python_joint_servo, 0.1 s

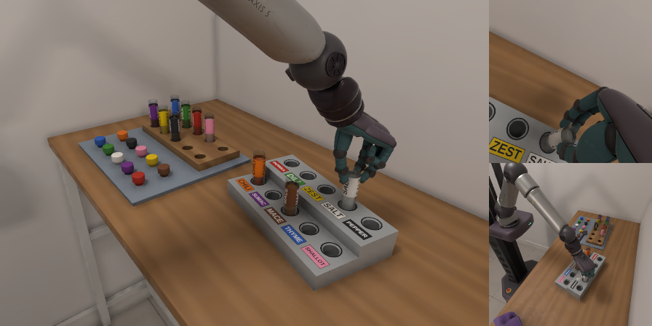R joints 15 43 0 83 -6 17 8, 677 -154 122, 0 0 -100, 95 -30 -1, 17, tips 15 28 124, 25 60 126, 6 61 125, -10 42 56, -22 42 51. Torso joints 684. Base. Camera 184 -438 435, 57 67 -48, 77 -64 2
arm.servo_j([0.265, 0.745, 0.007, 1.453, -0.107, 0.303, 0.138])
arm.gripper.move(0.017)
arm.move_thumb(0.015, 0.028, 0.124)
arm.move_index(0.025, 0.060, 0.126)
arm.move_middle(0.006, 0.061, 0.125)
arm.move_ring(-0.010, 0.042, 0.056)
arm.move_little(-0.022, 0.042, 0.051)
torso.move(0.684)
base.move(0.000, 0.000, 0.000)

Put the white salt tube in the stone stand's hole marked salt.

arm.servo_j([0.263, 0.761, 0.004, 1.453, -0.108, 0.287, 0.140])
arm.gripper.move(0.003)
arm.move_thumb(0.017, 0.051, 0.117)
arm.move_index(0.022, 0.048, 0.121)
arm.move_middle(0.006, 0.051, 0.121)
arm.move_ring(-0.011, 0.042, 0.057)
arm.move_little(-0.021, 0.041, 0.051)
